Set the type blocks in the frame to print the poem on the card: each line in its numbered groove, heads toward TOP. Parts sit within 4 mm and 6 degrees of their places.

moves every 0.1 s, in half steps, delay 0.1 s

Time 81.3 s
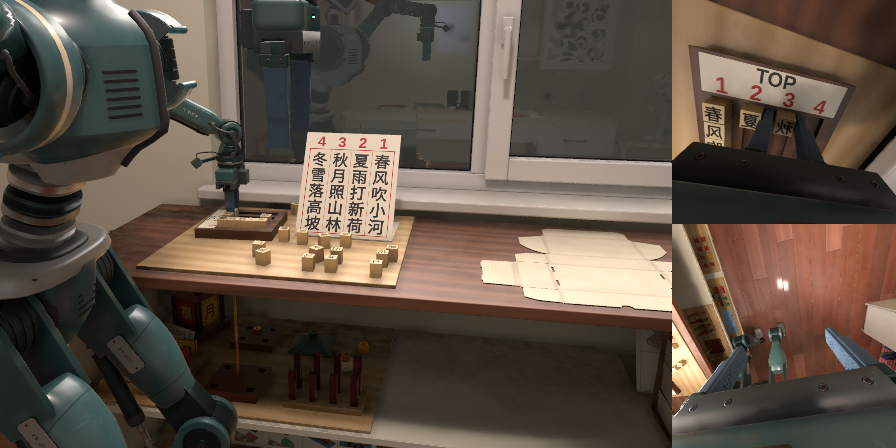C517 R488527409500600500488500401110e424464372 L433613641500600500513500599030e375521608

L505456491500502500500e489488494
L516456482500508500500e495484498
L539468460501528502500e510488507
L559482441501552502503
L566492433500576500500
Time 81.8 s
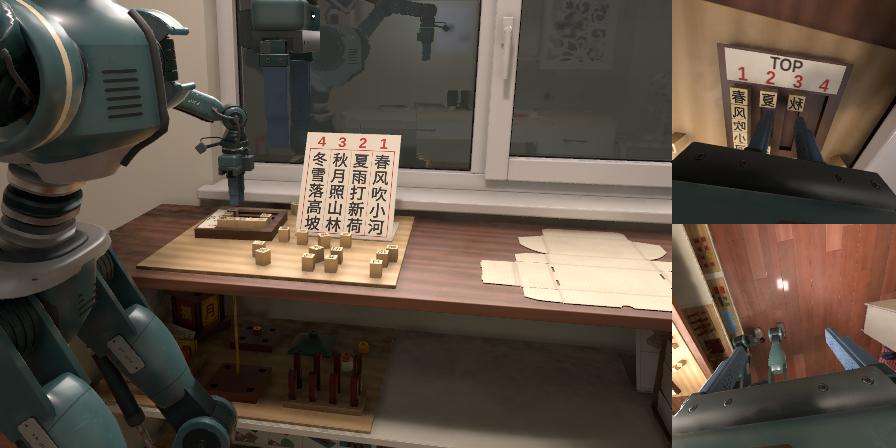C517 R488527409500600500488500401110e424464372 L440603633500600501533499594030e376517609

L560498438500590500500e541490523
L556500440498598501500e540496521
L555500442498600501500e545496522
L556500444500598500500e554494522
L556502444500598500500e556496521
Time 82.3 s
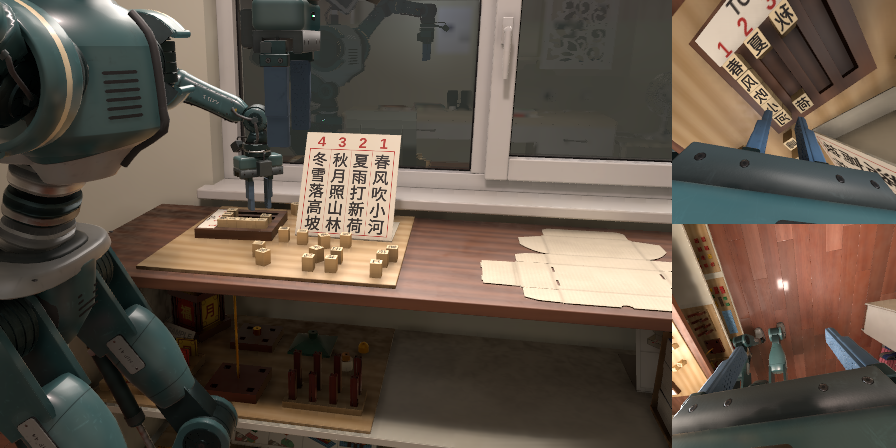C517 R488527409500600500488500401110e424464372 L456603617500600500594500535033e388515615

L555500442499598498500e557496518
L553500443499598498500e562496516
L553500443500600500500e566498514
L554500445500600500500e571500512
L556500444500598500500e572500509
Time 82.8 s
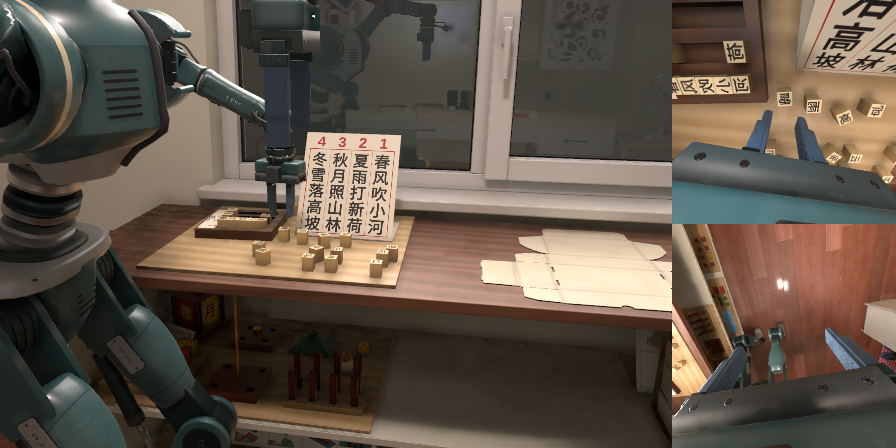C517 R488527409500600500488500401110e424464372 L471603602500600500585500447033e406515620

L553500443500598500500
L554500445499598498500
L554500445499598498500
L556500444500598500500
L555500442500600500500
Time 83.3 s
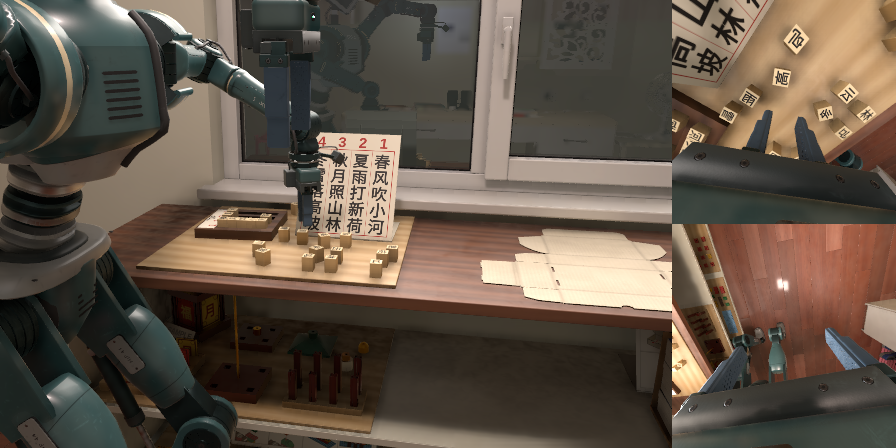C517 R488527409500600500488500401110e424464372 L486603587500600500510500401033e427515619

L553500443499600498500
L554500445499598498500e577500481
L554500445500598500500e580498473
L556498444500600500500e576498470
L553500443499600498500e571496468
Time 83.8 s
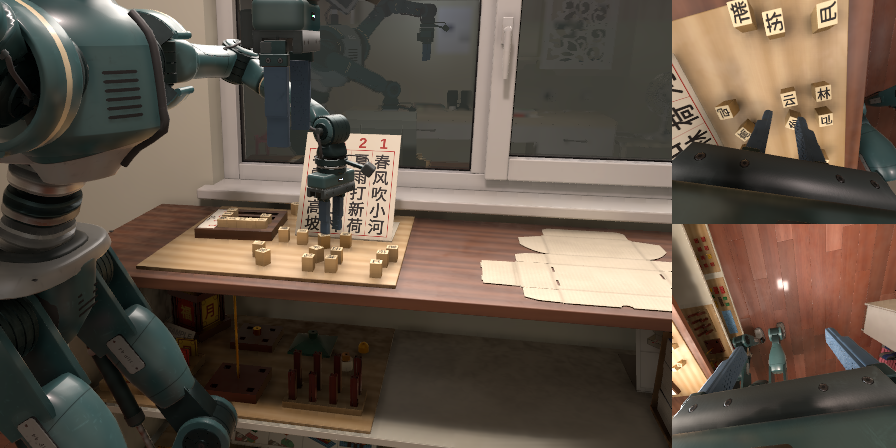C517 R488527409500600500488500401110e424464372 L501603572499600500427500432033e447515613

L556500444499598498500
L559500441499598498500
L561504435500592500500
L562516437500570500500
L553524443500546500500
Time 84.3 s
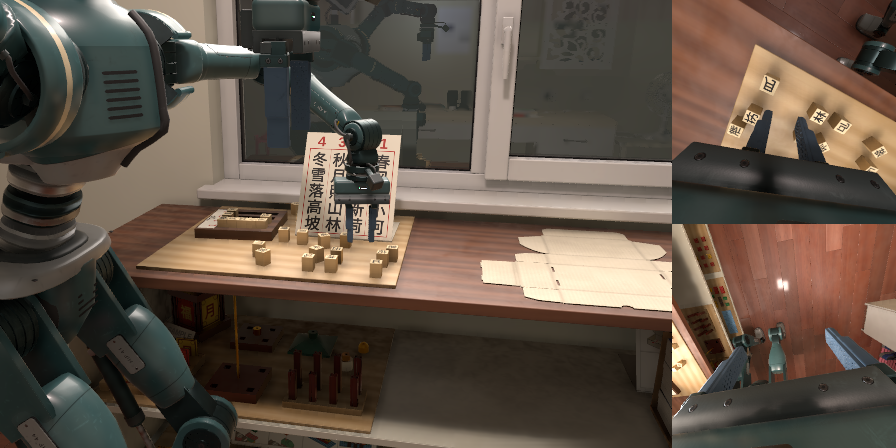C517 R488527409500600500488500401110e424464372 L515604558500600500400500502033e463515604

L533526466499524498500
L514522487
hold
L500504500
hold
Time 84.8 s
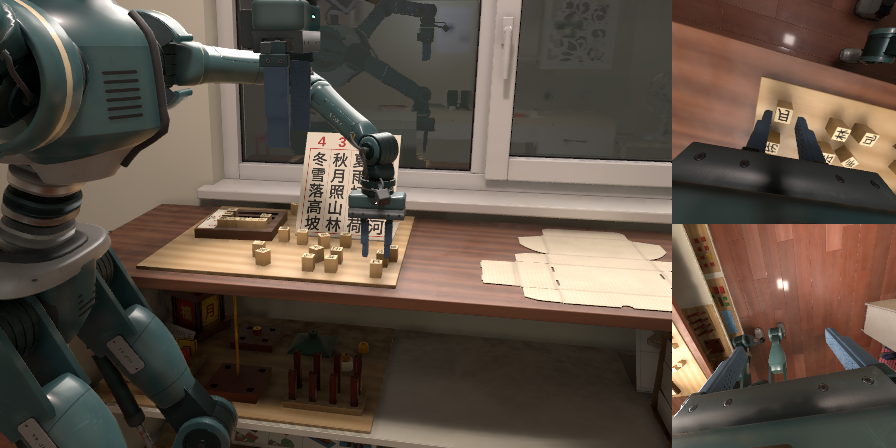C517 R488527409500600500488500401110e424464372 L521609552500600500402500517033e472519596

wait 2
L501508502
L501518502
L500526500
L500528500
L500524500
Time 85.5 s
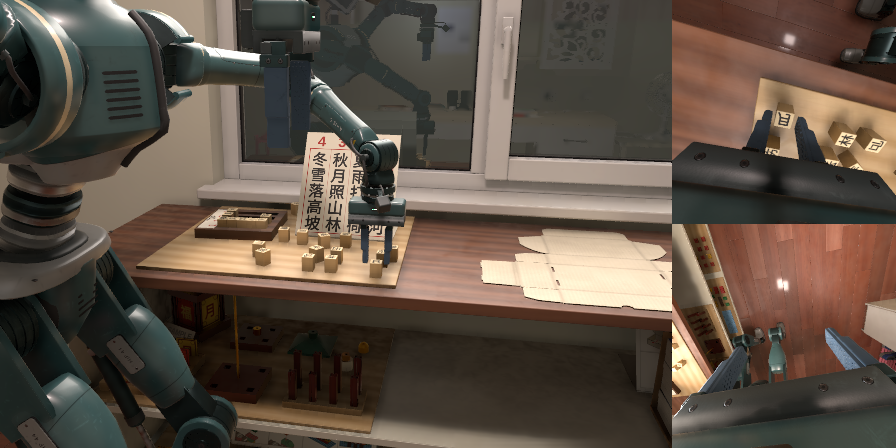C517 R488527409500600500488500401110e424464372 L521613552500600500401500517033e472520595

L500516500
L500508500
hold
hold
L500500500500500500467
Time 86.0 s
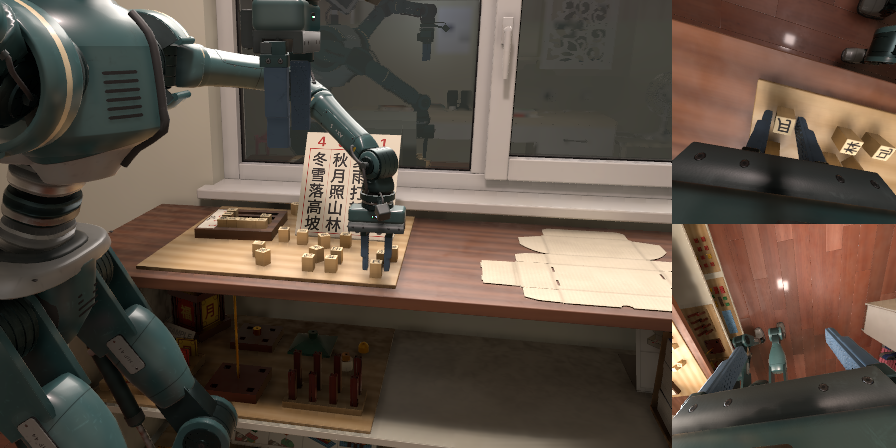C517 R488527409500600500488500401110e424464372 L521616552500600500402500517033e473522594

hold
hold
hold
hold
hold
L500482500
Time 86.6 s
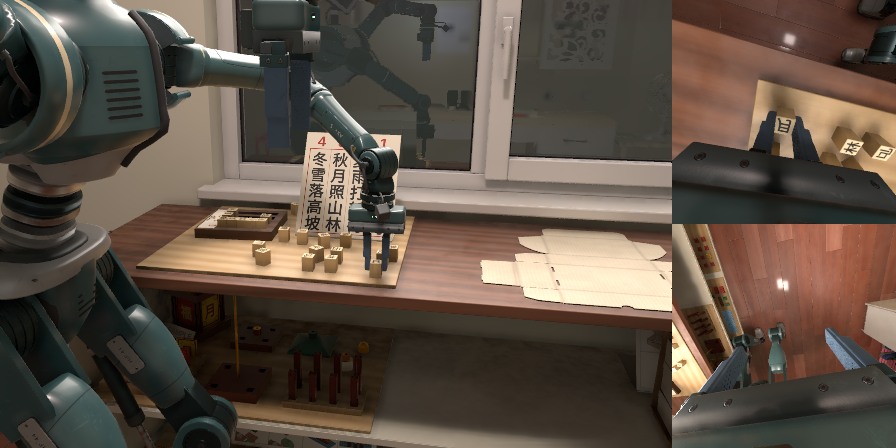C517 R488527409500600500488500401110e424464372 L521616552500600500402500517023e473522594

L500462500
L497438503e489466516
L490426511500498500500
L470436535501488502500
L446458559501480502500
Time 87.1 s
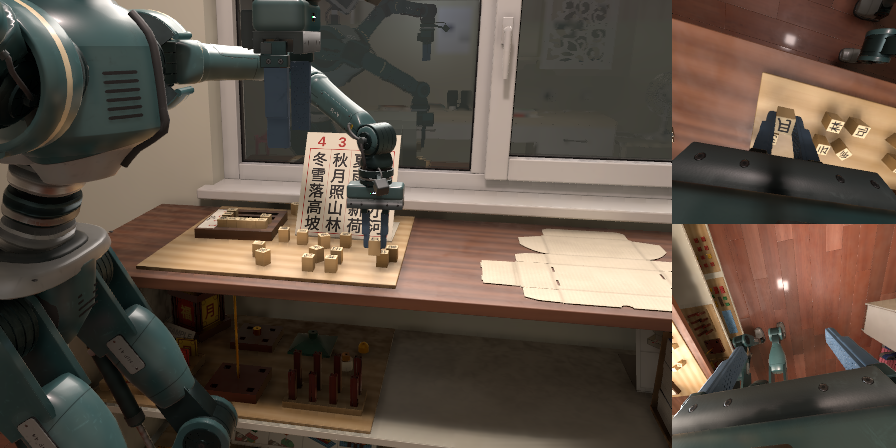C517 R488527409500600500488500401110e424464372 L520602553501600500401501516023e470516598

L431480577501468502500
L425494582500458500500
L421500584500452500500
L424500585501450502500
L424500585501450502500
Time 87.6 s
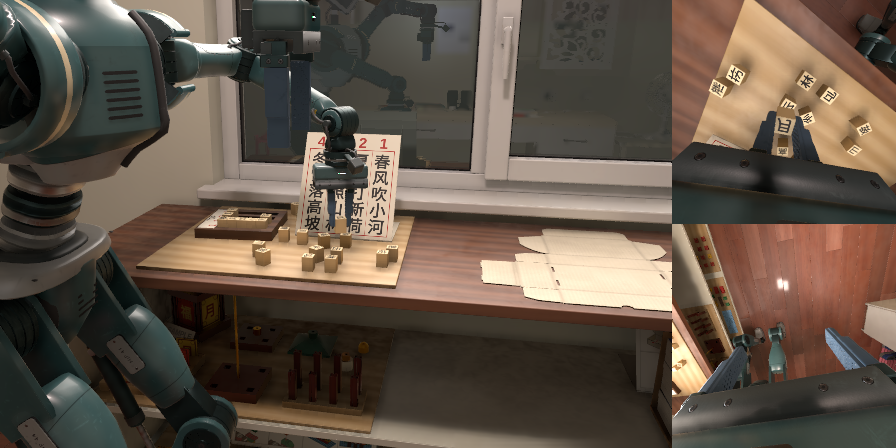C517 R488527409500600500488500401110e424464372 L498599576500600500403500476023e442514616

L423500583501450502500
L423500583501450502500
L424500585500450500500
L424500585500450500500e391504501
L424500585501452502500e392508494
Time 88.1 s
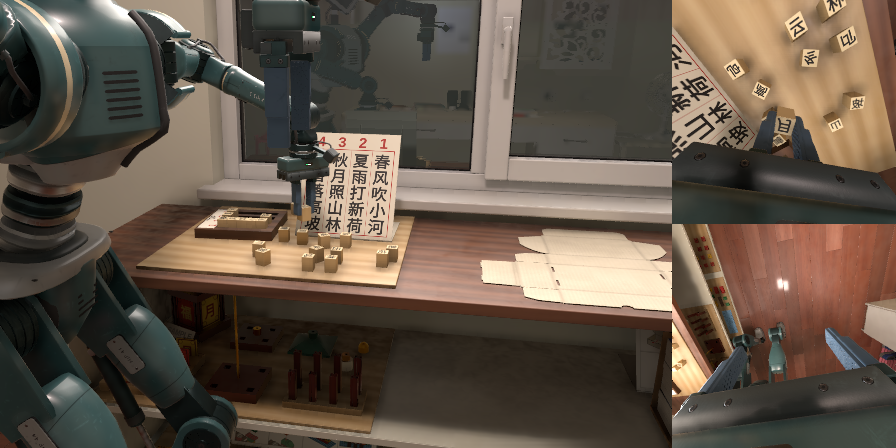C517 R488527409500600500488500401110e424464372 L478599599500600500424500435023e411515620

L426500584501452502500e402508487
L424502585503450501500e409502482
L424500585503450501500e413500478
L424500585500452500500
L424500585500452500500
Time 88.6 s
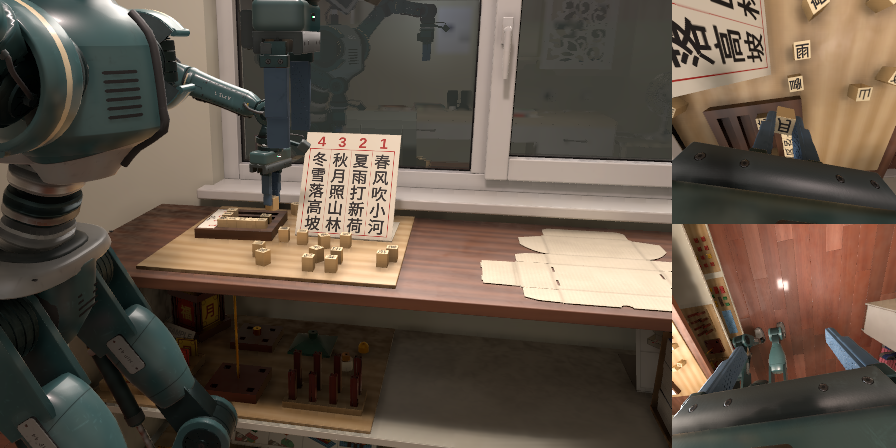C517 R488527409500600500488500401110e424464372 L457599621499600500461500408023e387516615

L426502584501454502500e445500476
L430508578503466501500e458502479
L437514570502478499500e471504484
L457520546e485506491
L481522522500496500500
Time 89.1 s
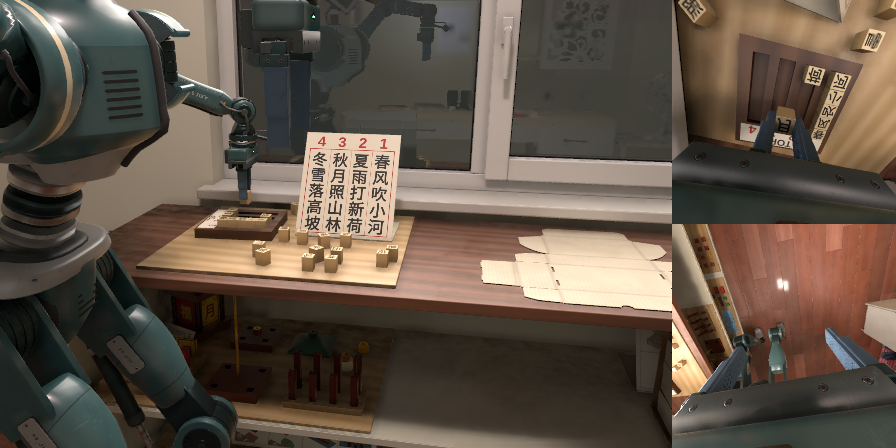C517 R488527409500600500488500401110e424464372 L440601639499600500487500401023e378516610

L496516506
hold
hold
hold
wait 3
L500506500499500498500
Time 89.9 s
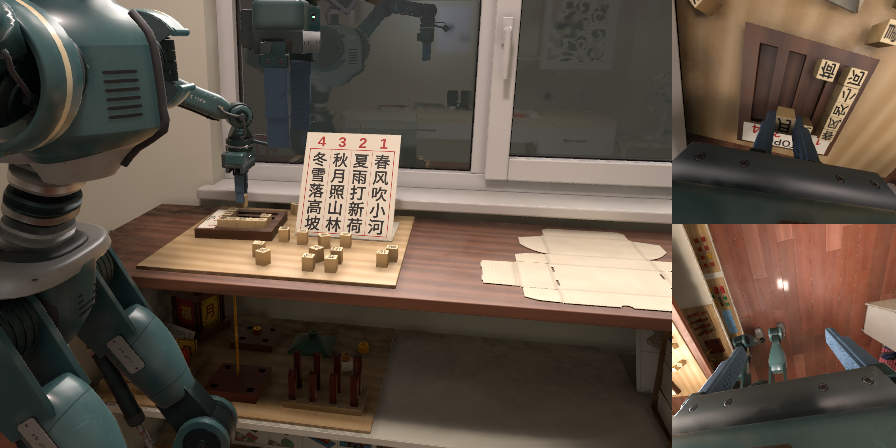C517 R488527409500600500488500401110e424464372 L439603640499600500487500401023e378517610

L497512499498500496500
L497520499
L498524501
L501524502
L500522500
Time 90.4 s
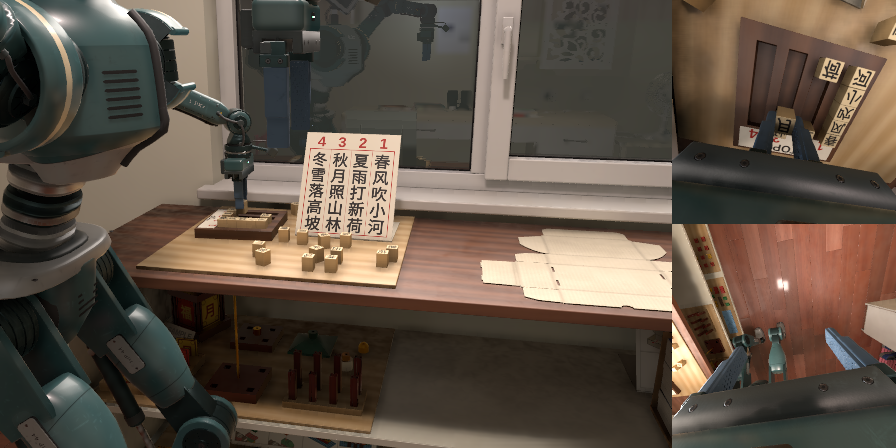C517 R488527409500600500488500401110e424464372 L439609640501600500487500401023e378519611

L497520499
L498516501e499514498
L498516501e499512498
L498514501
hold
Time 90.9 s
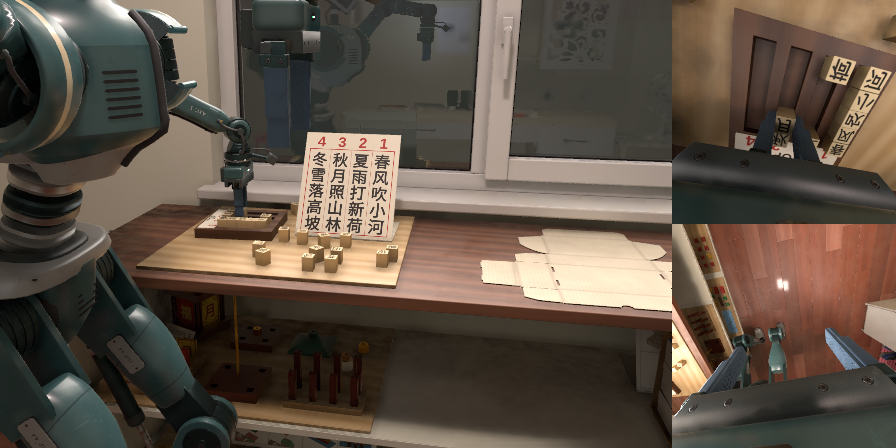C517 R488527409500600500488500401110e424464372 L438613640501600500487500401023e379521611

L500502500
hold
hold
L500500500500500500510
L500500500500500500507
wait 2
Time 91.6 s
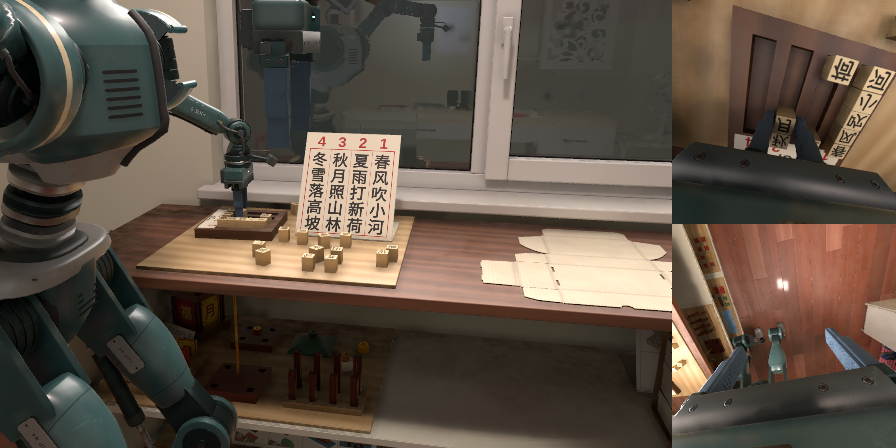C517 R488527409500600500488500401110e424464372 L438613640501600500487500401030e379521611

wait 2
L500486500
L501468502
L506456504502498499500
L516456512503494497500
L541466532509476485500e503506501
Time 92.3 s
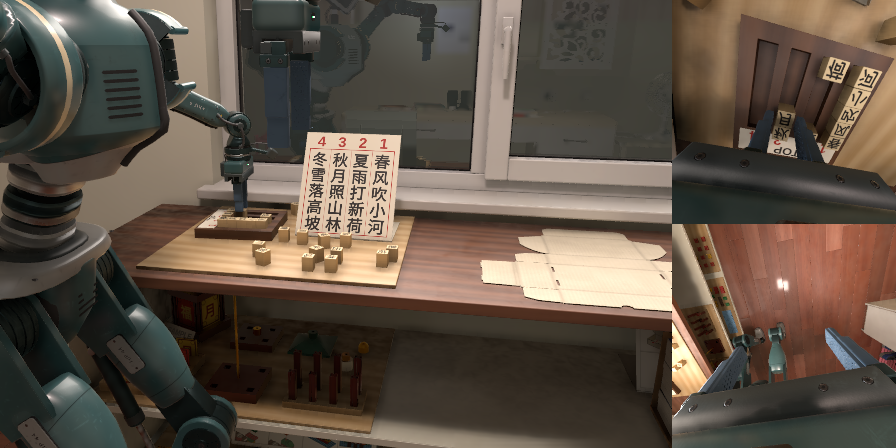C517 R488527409500600500488500401110e424464372 L439606641501600501488501401030e378518610

L566480554514456476503e513522505
L579490563515446469500e521528508
L582494566514444463500e523532507
L582496566512442459500
L580500565510444458500
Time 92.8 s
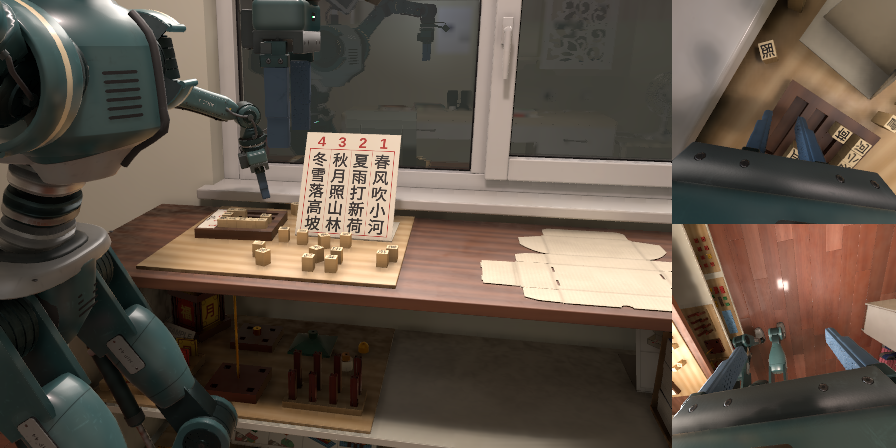C517 R488527409500600500488500401110e424464372 L457602656523596517532509406033e383525612

L573510559505454463500
L562518551504464470500e539532509
L541520532503480481500
L516520512
hold
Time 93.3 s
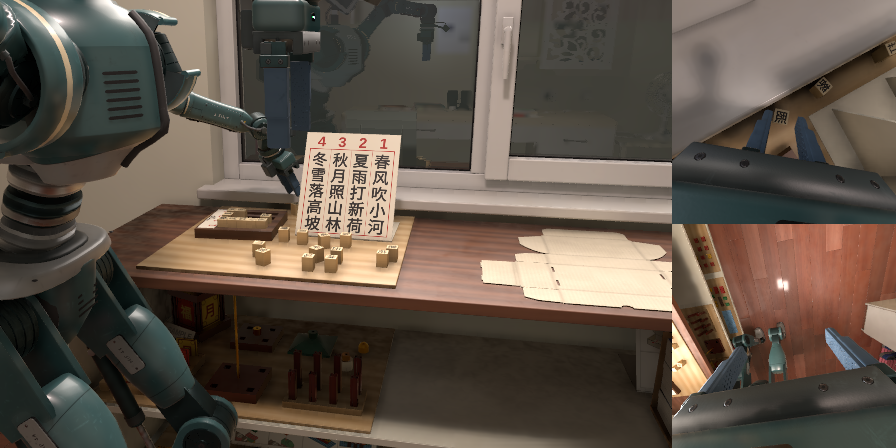C517 R488527409500600500488500401110e424464372 L472605668539587531561501421033e391531614

L500504500500500500500
hold
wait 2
L497508499
L498514501
L500518500
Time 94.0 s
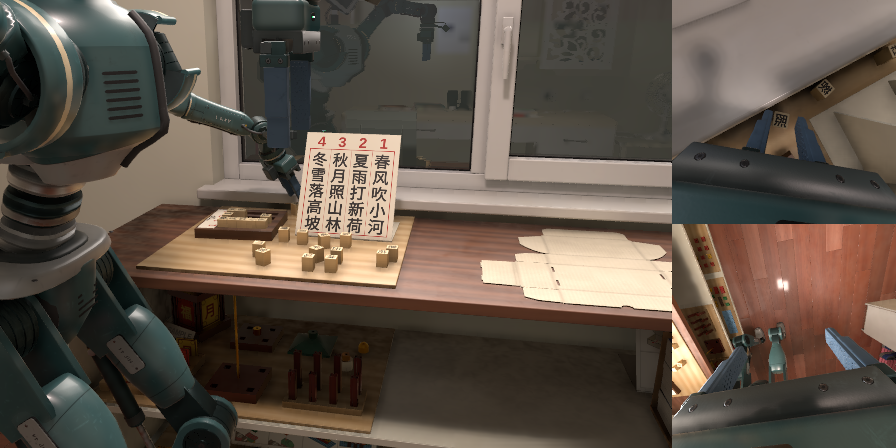C517 R488527409500600500488500401110e424464372 L472607668539587531562501421033e392531614

L502520499
L500522500
L500522500
L500518500
L500514500e504510498
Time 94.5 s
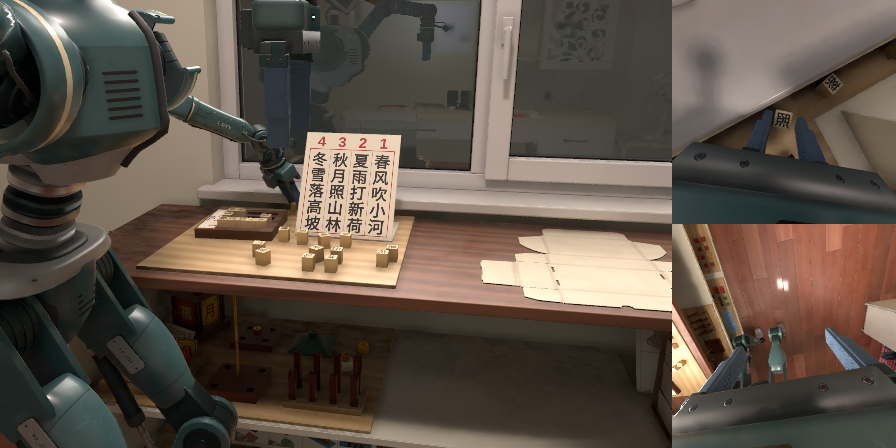C517 R488527409500600500488500401110e424464372 L472613668539587531562501421033e394532615

hold
hold
hold
L500500500500500500467
hold
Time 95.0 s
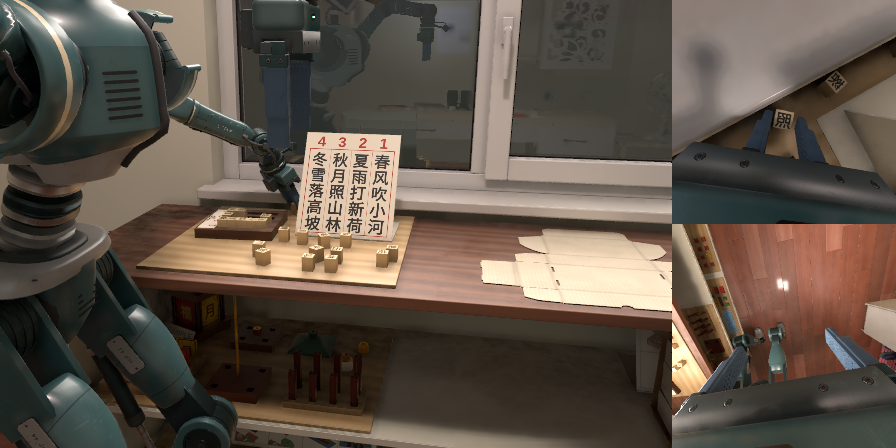C517 R488527409500600500488500401110e424464372 L472614668539587531562501421032e394533614

hold
hold
hold
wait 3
L500484500
L500462500
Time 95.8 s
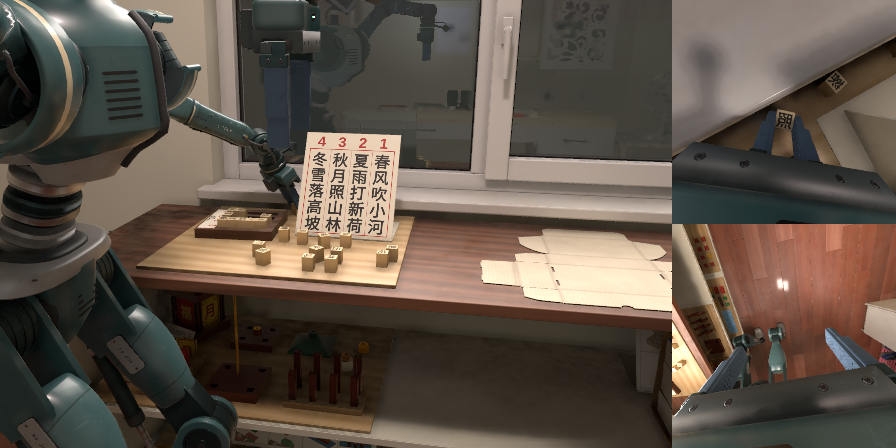C517 R488527409500600500488500401110e424464372 L472614668539587531562501421023e394533614

L497430499500496500500
L494406501500488500500e469478494
L482394504501462502500e468482492
L465396505500432500500e475486494
L445402505500410500500e483484497
